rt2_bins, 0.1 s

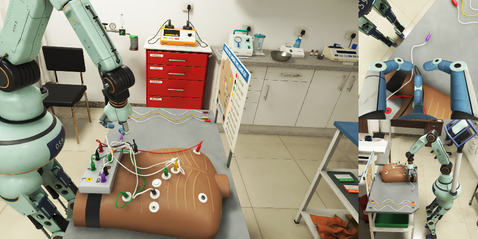R 346 -51 130, -14 37 -92, 98 21 -7, 25, tips 0 -21 133, 17 10 133, -18 10 132. Base. Camera 538 -828 631, 5 86 -50, 100 -2 6

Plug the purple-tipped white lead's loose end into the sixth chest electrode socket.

0 127 139 120 136 116 146 209 128 128 128 128 128 128 128 128 128 128 128 128
